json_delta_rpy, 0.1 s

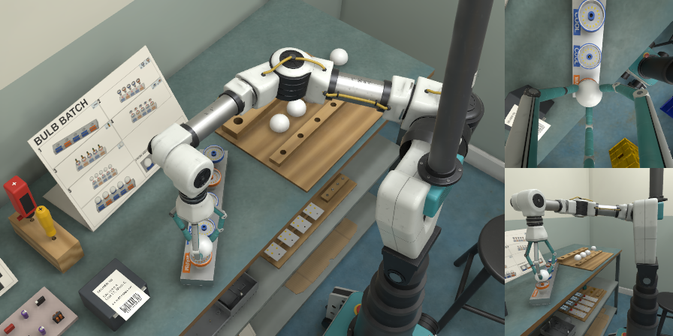R 418 285 123, 0 -1 -100, -100 -7 0, 46, tips 0 -29 198, 25 15 199, -26 15 199. Base. Camera -160 900 1488, 35 -50 -79, -82 -57 0

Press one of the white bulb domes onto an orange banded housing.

{"arm": {"position": {"x": -0.5, "y": 0.4, "z": 0.1}, "rotation": {"roll": 0.3, "pitch": 0.1, "yaw": 0.0}, "grip": 0.18}}
